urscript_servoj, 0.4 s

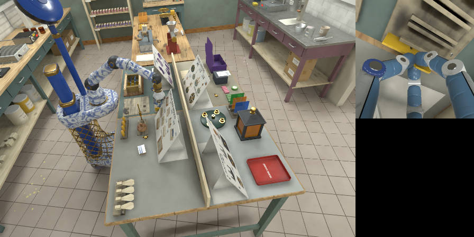R joints 30 46 -9 68 7 67 -27, 532 -333 56, 0 1 -100, 98 -21 0, 0, tips 0 -7 146, 7 3 147, -7 3 147. Torso joints 492. Base. Camera 295 -1551 1095, 21 69 -70, 94 -34 -6
servoj([0.5310, 0.8018, -0.1564, 1.1787, 0.1287, 1.1712, -0.4762])
rq_move(255)
set_thumb([0.000, -0.007, 0.146])
set_index([0.007, 0.003, 0.147])
set_middle([-0.007, 0.003, 0.147])
set_torso([0.492])
set_base([0.000, 0.000, 0.0000])

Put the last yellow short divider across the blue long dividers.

servoj([0.5159, 0.7552, -0.1587, 1.1991, 0.1233, 1.1964, -0.4627])
set_thumb([0.000, 0.000, 0.142])
set_index([-0.005, -0.002, 0.140])
set_middle([0.004, -0.002, 0.140])
